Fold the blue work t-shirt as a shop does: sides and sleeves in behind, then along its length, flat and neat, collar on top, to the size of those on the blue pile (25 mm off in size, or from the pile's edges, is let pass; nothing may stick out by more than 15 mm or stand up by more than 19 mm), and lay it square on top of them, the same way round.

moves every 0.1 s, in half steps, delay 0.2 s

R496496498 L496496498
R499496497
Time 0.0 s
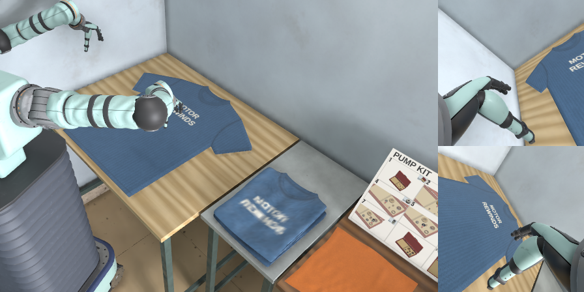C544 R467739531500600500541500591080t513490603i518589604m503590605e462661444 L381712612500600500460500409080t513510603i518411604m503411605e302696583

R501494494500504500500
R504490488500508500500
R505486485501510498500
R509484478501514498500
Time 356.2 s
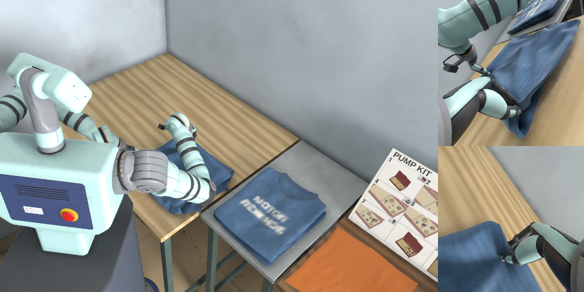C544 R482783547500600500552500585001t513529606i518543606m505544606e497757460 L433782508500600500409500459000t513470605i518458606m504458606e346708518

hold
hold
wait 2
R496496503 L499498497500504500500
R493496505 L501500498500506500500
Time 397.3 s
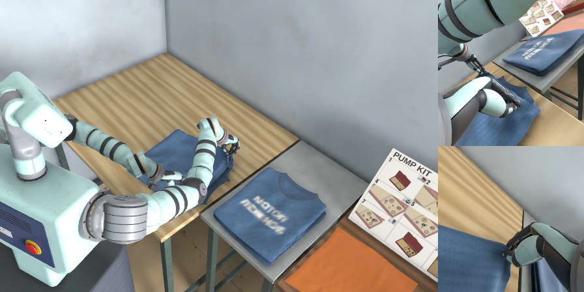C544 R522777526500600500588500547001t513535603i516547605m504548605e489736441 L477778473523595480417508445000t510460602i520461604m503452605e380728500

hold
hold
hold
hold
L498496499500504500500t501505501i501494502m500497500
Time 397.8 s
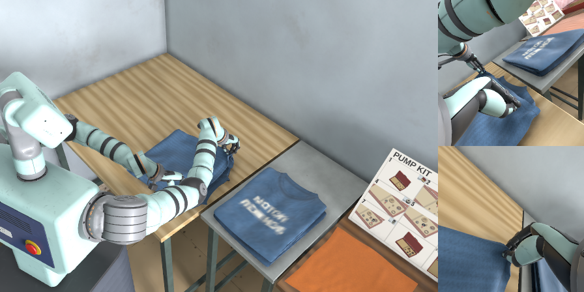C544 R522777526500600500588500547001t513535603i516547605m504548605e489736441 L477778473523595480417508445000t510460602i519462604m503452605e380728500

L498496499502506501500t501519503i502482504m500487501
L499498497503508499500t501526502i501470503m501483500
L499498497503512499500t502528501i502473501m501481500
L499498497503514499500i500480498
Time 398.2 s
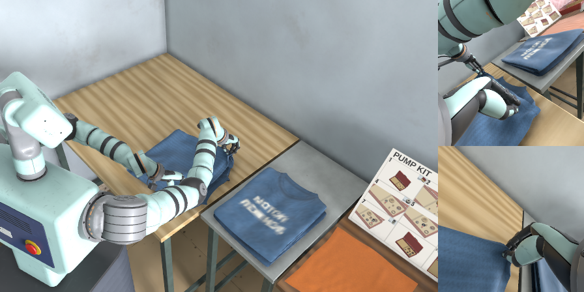C544 R522777526500600500588500547001t513535603i516547605m504548605e489736441 L477778473522595480415508448007t510469604i520454607m503445606e380727501

L497498496503516499500t501510499i498490497
L497496496504520500500
L499496497504522500500
L500498496504524500500t501500501i499499500
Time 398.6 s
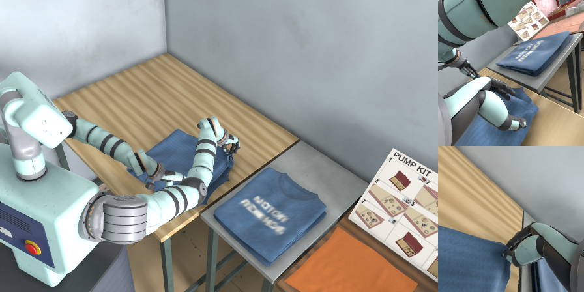C544 R522777526500600500588500547001t513535603i516547605m504548605e489736441 L477778473520596480409510460049t511492604i519430606m504430605e380725502

L500498496506528501500
L498498495506530501500
L499498493504530500500t501500500
L501498494506532501500
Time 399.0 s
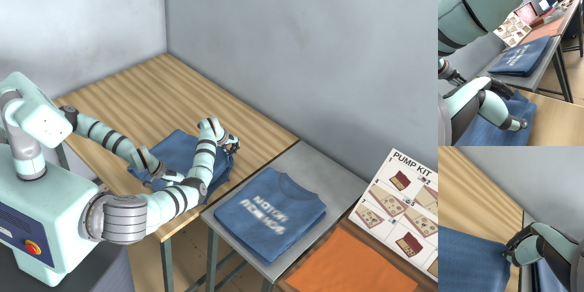C544 R522777526500600500588500547001t513535603i516547605m504548605e489736441 L477779472515597480402511481050t512492605i518429606m504429605e382719503

L501498494506534501500e528448498
L499498493506534501500
L498498495507534499500
L500498496507536499500
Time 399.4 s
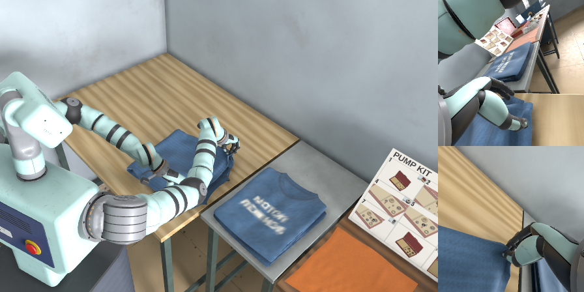C544 R522777526500600500588500547001t513535603i516547605m504548605e489736441 L477779471510598482401511507050t513492605i518429606m504429605e387709503

L501496494509536500500
L497498492509538500500
L497498492506538501500
L497498492506538501500
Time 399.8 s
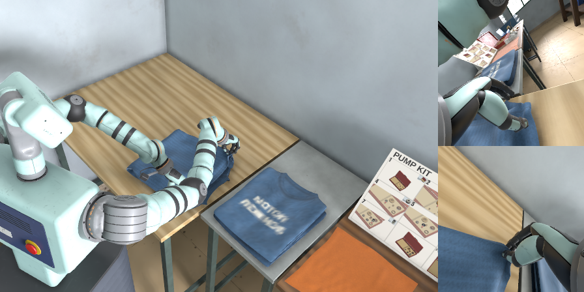C544 R522777526500600500588500547001t513535603i516547605m504548605e489736441 L478779470505599486407510535050t513492605i518429606m504429605e389710501

L497500492507536499500
L499500493507536499500
L499498493507534499500
L498498495509532500500
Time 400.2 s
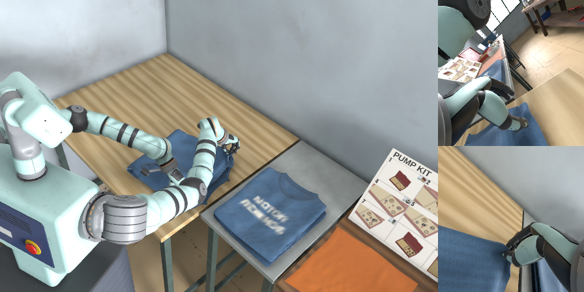C544 R522777526500600500588500547001t513535603i516547605m504548605e489736441 L478780469502599490420508560050t513492605i518429606m504429605e391718498

L498498495508530502500
L499498493506530501500
L498498495507528499500
L497498496507524499500
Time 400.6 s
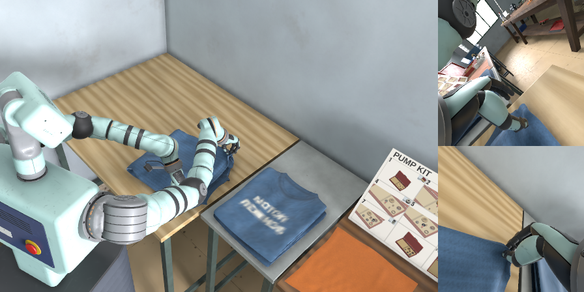C544 R522777526500600500588500547001t513535603i516547605m504548605e489736441 L478780468500600495437504578050t513492605i518429606m504429605e395720493

L497498496504522500500
L498498495504520500500
L498498495504518500500e520492481
L497498496504516500500
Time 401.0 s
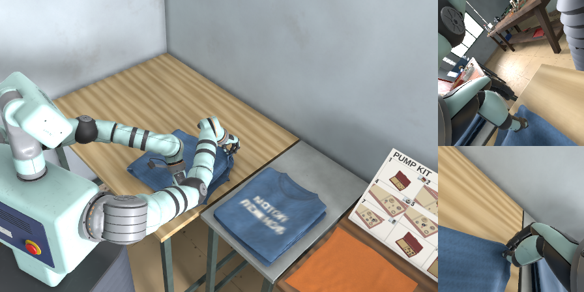C544 R522777526500600500588500547001t513535603i516547605m504548605e489736441 L478780467500600498451501587050t513492605i518429606m504429605e398720490

L498496499503512499500
L499496497502508501500e512490488
L496496498502506501500e511490492
hold
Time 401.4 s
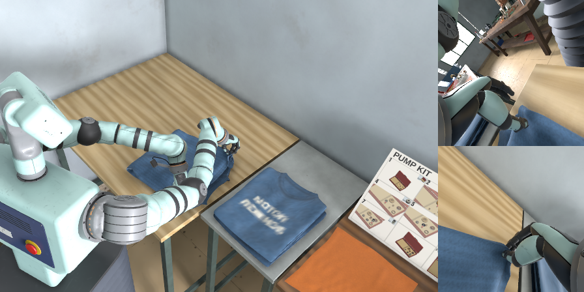C544 R522777526500600500588500547001t513535603i516547605m504548605e489736441 L479781467500600501461499592050t513492605i518429606m504429605e402719487

hold
L496498498
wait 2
L496502498503502499500
L498508499504502500500
